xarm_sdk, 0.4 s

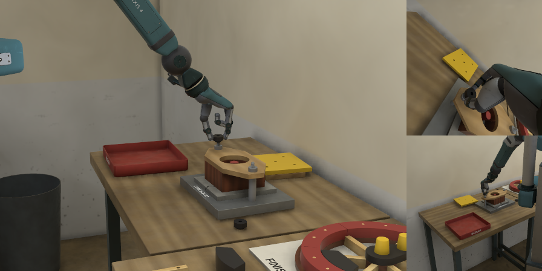R 409 587 989, 0 0 -100, 53 85 0, 13, tips 15 28 124, 15 67 125, 7 44 63. Base. Camera 1360 -546 1361, -64 73 -24, 75 66 0
arm.set_servo_cartesian([409.4, 587.5, 988.7, 179.9, -0.1, 147.9])
arm.set_gripper_position(112)
arm.move_thumb(15.4, 28.3, 123.6)
arm.move_index(14.7, 67.4, 125.3)
arm.move_middle(6.6, 44.4, 63.3)
base.move(0.0, 0.0, 0.0)

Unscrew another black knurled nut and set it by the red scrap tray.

arm.set_servo_cartesian([404.1, 585.1, 1003.3, 179.9, -0.2, 148.2])
arm.set_gripper_position(0)
arm.move_thumb(15.6, 36.2, 121.7)
arm.move_index(16.4, 55.6, 122.4)
arm.move_middle(6.6, 44.5, 63.2)
